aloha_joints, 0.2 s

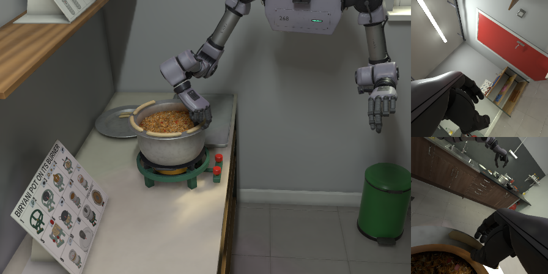R joints 8 27 114 65 -99 -52, 431 -279 276, 1 0 -100, 24 97 0, 22, tips 14 28 124, 22 65 125, 5 65 125, -11 41 62, -27 39 56. L joints -10 15 132 0 -46 0, 497 322 400, 64 17 -75, -76 20 -61, 34, tips 15 -23 124, 23 -71 126, 5 -72 126, -11 -40 66, -27 -38 59. Torso joints 587. Base. Camera 1842 318 1122, -80 -33 -51, -36 93 -4
[-0.170, 0.261, 2.306, 0.004, -0.796, -0.004, 0.35, 0.015, -0.023, 0.124, 0.023, -0.071, 0.126, 0.005, -0.072, 0.126, -0.011, -0.040, 0.066, -0.027, -0.038, 0.059, 0.143, 0.480, 1.995, 1.127, -1.727, -0.916, 0.23, 0.014, 0.028, 0.124, 0.022, 0.065, 0.125, 0.005, 0.065, 0.125, -0.011, 0.041, 0.062, -0.027, 0.039, 0.056, 0.587, 0.000, 0.000, 0.000]

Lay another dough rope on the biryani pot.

[-0.170, 0.261, 2.306, 0.004, -0.796, -0.004, 0.35, 0.015, -0.023, 0.124, 0.023, -0.072, 0.126, 0.005, -0.071, 0.126, -0.011, -0.040, 0.066, -0.027, -0.038, 0.059, 0.143, 0.480, 1.995, 1.128, -1.727, -0.916, 0.26, 0.015, 0.026, 0.124, 0.023, 0.067, 0.125, 0.005, 0.066, 0.125, -0.012, 0.040, 0.064, -0.027, 0.038, 0.058, 0.587, 0.000, 0.000, 0.000]
